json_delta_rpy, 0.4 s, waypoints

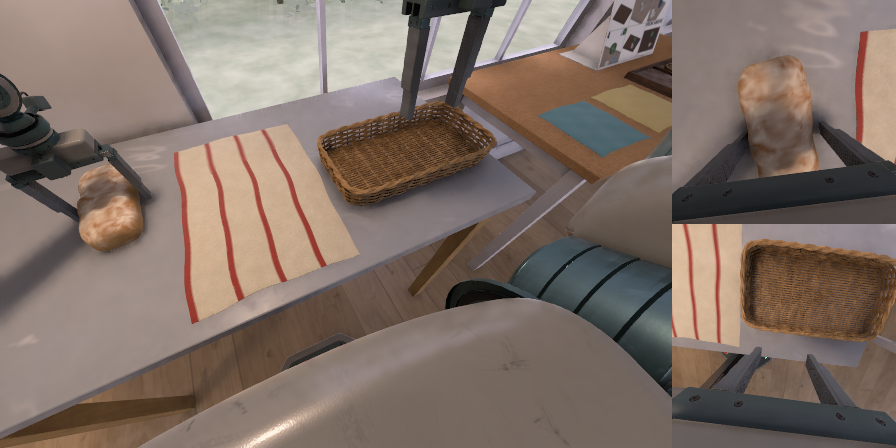R 416 -331 232, -14 0 -99, 0 -100 0, 82. L 640 306 20, 0 0 -100, 11 -99 0, 127. Base. Camera 120 -28 453, 51 -22 -83, -40 -92 0

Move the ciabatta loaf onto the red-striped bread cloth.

{"right": {"position": {"x": 0.1, "y": 0.0, "z": -0.1}}, "left": {"position": {"x": 0.0, "y": 0.4, "z": -0.2}, "rotation": {"roll": -0.1, "pitch": -0.2, "yaw": 0.0}, "grip": 0.87}}
